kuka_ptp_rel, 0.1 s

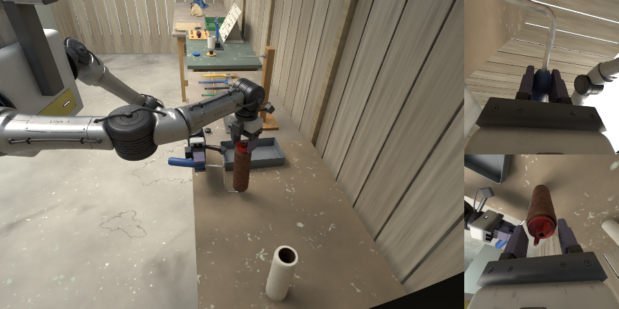R joints 89 0 -82 43 84 -93 -10, 677 -6 241, 0 2 -100, 79 -61 -1, 54. L joints 32 27 -49 93 123 -33 10, 529 5 127, 24 -97 0, 0 0 100, 28. Torso joints 381. Base. Camera 652 -710 753, -1 78 -62, 100 5 4

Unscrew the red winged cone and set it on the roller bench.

R: PTP_REL {A1 -0.17, A2 0.03, A3 0.34, A4 0.09, A5 -0.39, A6 -0.07, A7 12.66}
L: PTP_REL {A1 -0.05, A2 -0.06, A3 0.04, A4 -0.10, A5 0.03, A6 -0.06, A7 -0.12}
L: GRIP(0.8)
